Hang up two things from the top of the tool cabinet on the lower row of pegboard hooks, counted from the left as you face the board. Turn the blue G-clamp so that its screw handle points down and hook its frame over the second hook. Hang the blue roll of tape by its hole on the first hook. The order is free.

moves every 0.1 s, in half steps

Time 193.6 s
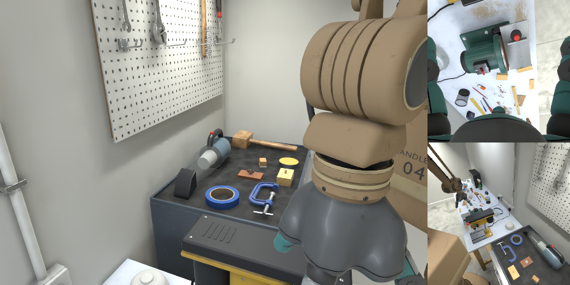C520 R529560301500600500538500407133t500420620i570540620m430540620e583431337

hold
R500494504t500504500i497498500m503498500
R499484513500502500500t500504502i494497503m506497503
R495472530500506500500t500514505i481489506m519489506
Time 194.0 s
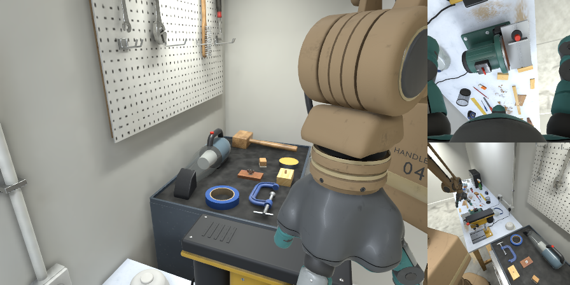C520 R529558303500600500537500407133t500423621i566538621m434538621e583430338

R490460549500510500500t500501499i499500499m501500499
R487454573500514500500t500506501i491495502m509495502
R483456591500518500500t500514502i481489502m519489502
R482464603500522500500t500497498i506503497m494503497
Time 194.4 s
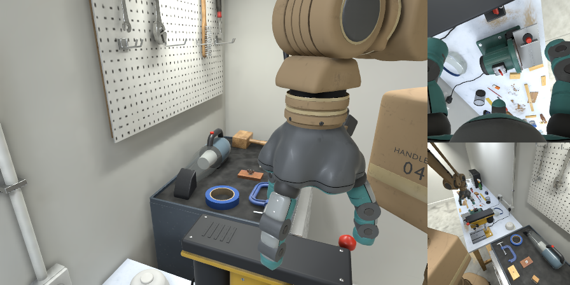C520 R526549319500600500526500403105t500434623i553531625m447531625e585422347

R479474606500522500500t500493497
R478482609500522500500t500489496
R478490610500524500500
R479496612503524501500
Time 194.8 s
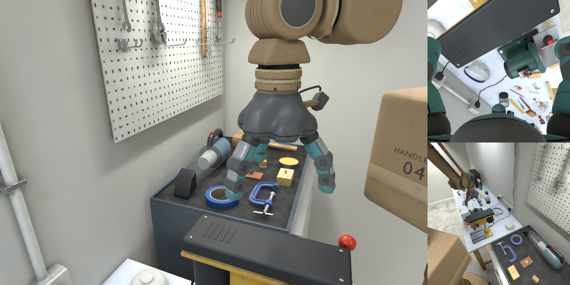C520 R521546343500600499508499400129t500424620i565537620m435537620e585418360

R479500612503524501500
R478506610502524499500
R478510610500524500500
R478512610500524500500
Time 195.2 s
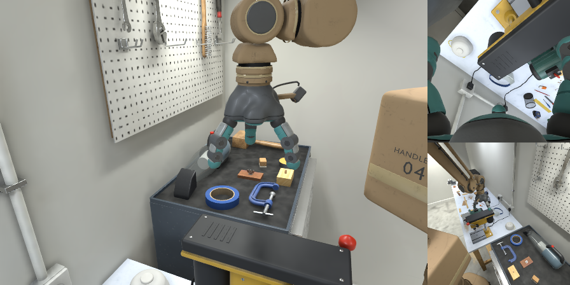C520 R516547367500600499491499400131t500424620i566538620m434538620e582418371

R478514610502524499500
R480516610503524501500
R479518608503524501500
R479520608500524500500
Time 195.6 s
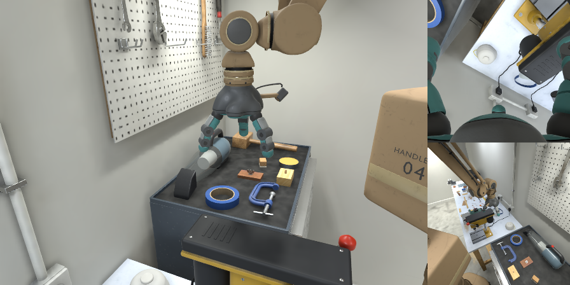C520 R512551390500600500473500404131t500424620i566538620m434538620e578422383

R479520608500522500500
R478520609502520499500
R478522609502520499500
R479522608501520502500
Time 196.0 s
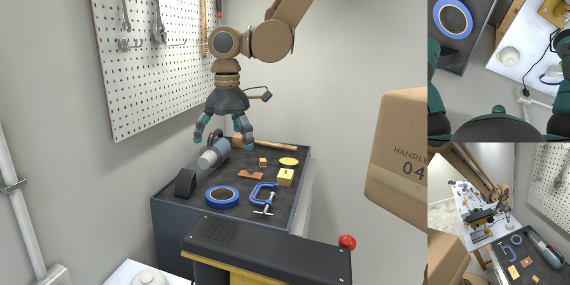C520 R507556413501600499458500409131t500424620i566538620m434538620e574429395

R479522608501520502500
R482520603502518499500
R483518589502514499500
R486514566501510502500
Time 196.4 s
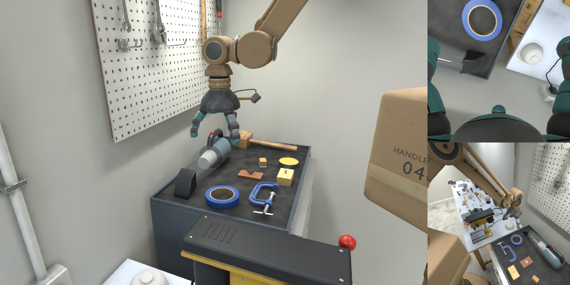C520 R503560434500600499448500415131t500424620i566538620m434538620e572436406

R490510545501506502500
R496504523502504499500
R499500509
hold
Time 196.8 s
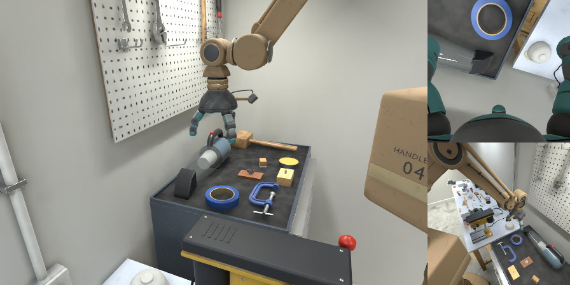C520 R502561439501600500446500416131t500424620i566538620m434538620e571439409

R501500497501500502500
hold
hold
R500502500
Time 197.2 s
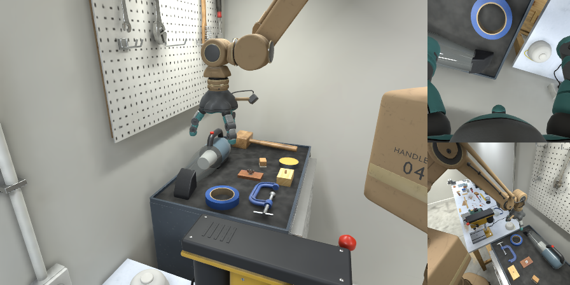C520 R502561439500600500446500416131t500424620i566538620m434538620e571439409

R500512500e500514500
R500526500e500528500
R500538500e500540500
R500548500e498548501
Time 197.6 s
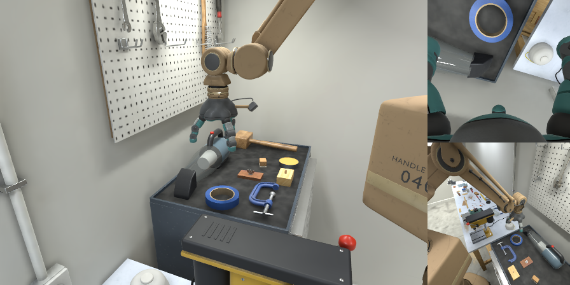C520 R502568439500600500446500416131t500424620i566538620m434538620e571444409

R500558500e494556502
R500554500e496552502
R502544499e498544501
R502540499e500542500
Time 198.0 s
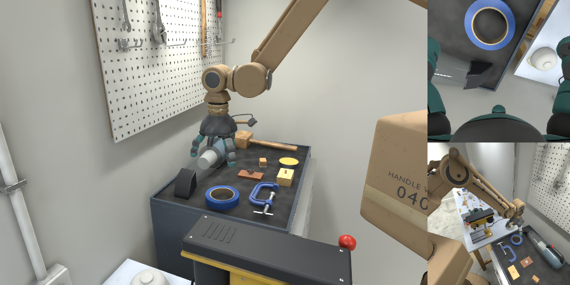C520 R502579439500600500446500416131t500424620i566538620m434538620e571455409

R502544499e500544500
R500540500e500540500
R500536500e500538500
R501538502e502540499
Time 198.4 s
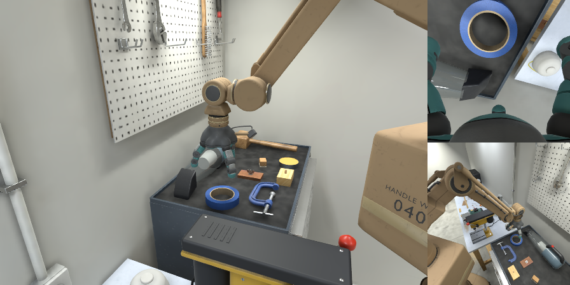C520 R502588439500600500446500416131t500424620i566538620m434538620e571464409

R503540501e500542500
R502542499e500544500
R500538500e502540499
R500526500e504532498
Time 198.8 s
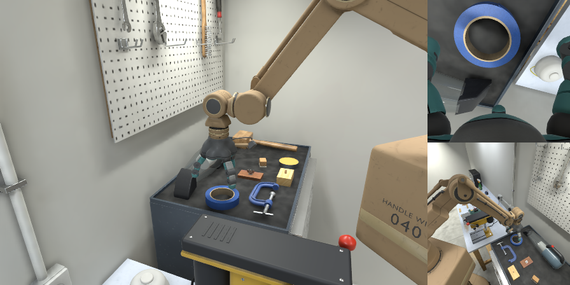C520 R502596439500600500446500416131t500424620i566538620m434538620e571473409

R500512500
hold
hold
hold
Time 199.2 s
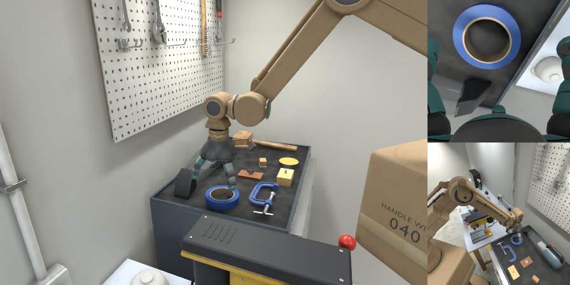C520 R502597439500600500446500416131t500424620i566538620m434538620e572475409

hold
R503512503
R506524508
R507544517
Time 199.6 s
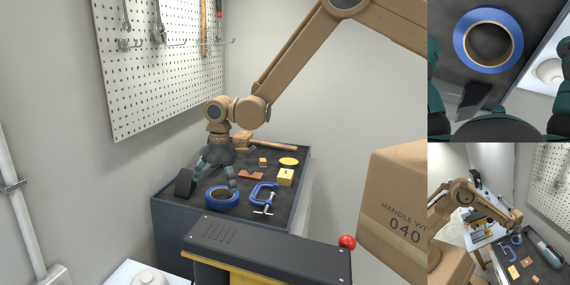C520 R503601440500600500446500416131t500424620i566538620m434538620e571477410

R509558522
R508566520
R505562513
R502552506
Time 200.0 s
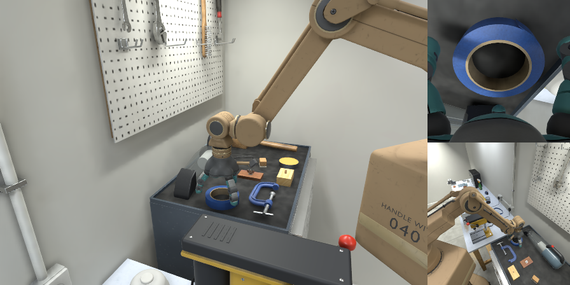C520 R504614443500600500446500416131t500424620i566538620m434538620e567487414

R503540501
R502526499
R500514500
hold
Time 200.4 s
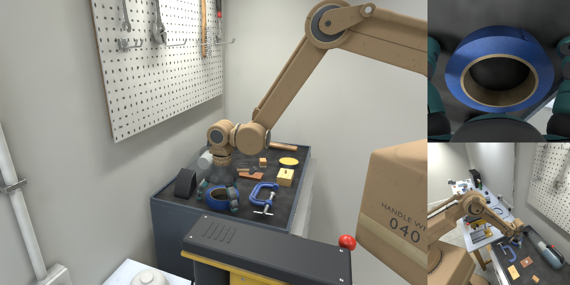C520 R504619444500600500446500416131t500424620i566538620m434538620e566492415

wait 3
Rt500502500i499499500m501499500
Rt500505500i496498500m504498500
Rt500505500
Rt500505500i496498500m504498500
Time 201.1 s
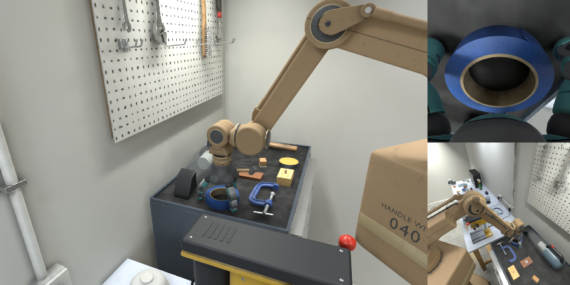C520 R504619444500600500446500416123t500428620i562536620m438536620e566493415

Rt500505500i497498500m503498500
Rt500505500i497498500m503498500
Rt500505500i497498500m503498500
Rt500505500i497498500m503498500
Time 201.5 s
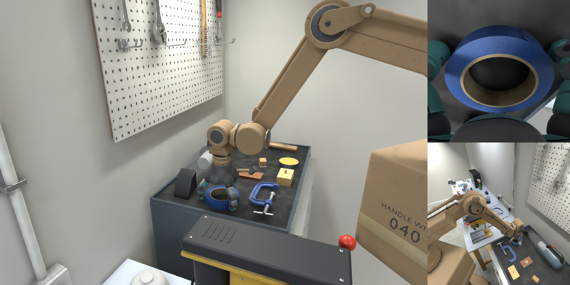C520 R504619444500600500446500416114t500434620i559534620m441534620e566493415

Rt500505500i497498500m503498500
Rt500505500i497498500m503498500
Rt500505500i496498500m503498500
Rt500505500i496498500m503498500
Rt500499500i499500500m499500500
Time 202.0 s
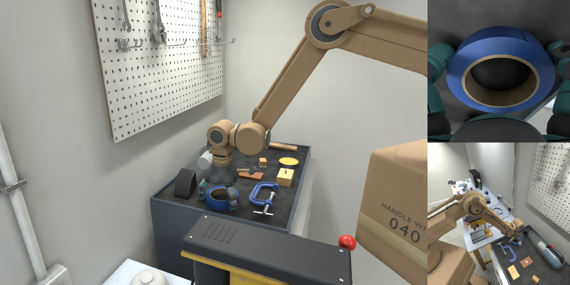C520 R504619444500600500446500416104t500440620i555532620m445532620e566493415

Rt500505500i494496501m506496501
Rt500510500i487492501m513492501
Rt500515499i481489499m519489499
hold
R500496500i482490499
R500488500
R500470500
R499452498501502502500
